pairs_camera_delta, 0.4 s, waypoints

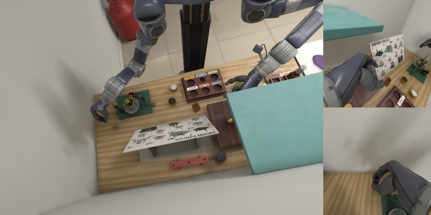R -301 61 872, 5 74 67, -97 -12 20, 12, tips 15 31 124, 23 57 126, 6 60 125, -11 43 56, -22 42 51. L 289 -78 754, -57 11 81, 21 -94 28, 29, tips 16 -16 125, 15 -77 126, 6 -44 74, -10 -40 66, -21 -39 59. Base. Camera 999, -16 -31 -94

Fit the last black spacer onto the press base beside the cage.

R: position x=+16 y=-102 z=+12 rotation rx=+1.9 ry=+3.1 rz=+8.8 grip=-12 thumb thumb_x=+2 thumb_y=+21 thumb_z=-8 index index_x=-2 index_y=-12 index_z=-5 middle middle_x=+0 middle_y=-9 middle_z=-4 ring ring_x=+0 ring_y=+0 ring_z=+0 little little_x=+0 little_y=+0 little_z=+0 | L: position x=+0 y=+0 z=+0 grip=+1 thumb thumb_x=+0 thumb_y=+0 thumb_z=+0 middle middle_x=+0 middle_y=+0 middle_z=-1 ring ring_x=+0 ring_y=+0 ring_z=+0 little little_x=+1 little_y=+0 little_z=-1 | base forward=+0 left=+0 turn_left=+0.0
